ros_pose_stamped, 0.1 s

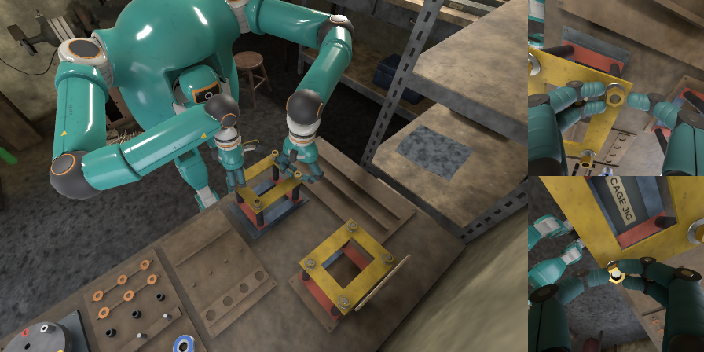R 401 -72 133, 0 0 -100, 91 -42 0, 11, tips 0 -15 129, 12 10 129, -12 15 131. L 502 65 132, 1 0 -100, 95 30 1, 23, tips 0 21 129, 12 -20 131, -12 -19 131. Base. Camera 794 -251 705, -49 34 -80, 62 79 -5
right_pose: {position: {x: 0.4012, y: -0.0720, z: 0.1333}, orientation: {x: 0.844, y: 0.537, z: 0.001, w: 0.002}}
right_gripper: {position: 0.0109}
right_thumb: {thumb_x: 0.0000, thumb_y: -0.0155, thumb_z: 0.1291}
right_index: {index_x: 0.0115, index_y: 0.0103, index_z: 0.1290}
right_middle: {middle_x: -0.0115, middle_y: 0.0147, middle_z: 0.1311}
left_pose: {position: {x: 0.5025, y: 0.0655, z: 0.1318}, orientation: {x: 0.592, y: 0.806, z: 0.001, w: 0.005}}
left_gripper: {position: 0.0234}
left_thumb: {thumb_x: 0.0000, thumb_y: 0.0212, thumb_z: 0.1295}
left_index: {index_x: 0.0115, index_y: -0.0197, index_z: 0.1310}
left_middle: {middle_x: -0.0115, middle_y: -0.0189, middle_z: 0.1306}
base: {forward: 0.0000, left: 0.0000, turn_left: 0.000}

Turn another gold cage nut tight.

right_pose: {position: {x: 0.4021, y: -0.0722, z: 0.1323}, orientation: {x: 0.946, y: 0.323, z: 0.002, w: 0.000}}
right_gripper: {position: 0.0000}
right_thumb: {thumb_x: 0.0000, thumb_y: -0.0110, thumb_z: 0.1275}
right_index: {index_x: 0.0115, index_y: 0.0080, index_z: 0.1279}
right_middle: {middle_x: -0.0115, middle_y: 0.0078, middle_z: 0.1278}
left_pose: {position: {x: 0.5025, y: 0.0652, z: 0.1319}, orientation: {x: 0.388, y: 0.922, z: -0.001, w: 0.007}}
left_thumb: {thumb_x: 0.0000, thumb_y: 0.0202, thumb_z: 0.1294}
left_index: {index_x: 0.0115, index_y: -0.0198, index_z: 0.1309}
left_middle: {middle_x: -0.0115, middle_y: -0.0192, middle_z: 0.1307}
